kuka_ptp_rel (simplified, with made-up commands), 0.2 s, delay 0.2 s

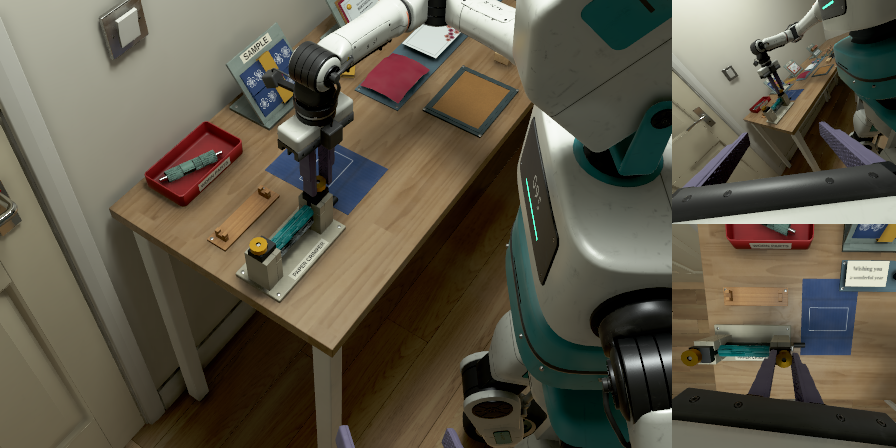R joints 72 56 -71 110 -98 97 94, 432 -265 936, 0 0 -100, -67 -74 0, 27. L joints -18 44 40 123 121 -91 106, 317 251 1059, 23 -90 -37, -95 -12 -30, 128. Torso joints 388. Base. Camera 384 616 1956, 1 -61 -79, -100 -2 0

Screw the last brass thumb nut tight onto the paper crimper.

R: PTP_REL {A1 -0.82, A2 -0.22, A3 1.10, A4 -0.06, A5 -0.34, A6 0.60, A7 23.59}
R: GRIP(8.9)
L: PTP_REL {A1 0.03, A2 0.05, A3 0.01, A4 0.01, A5 0.04, A6 0.01, A7 0.07}
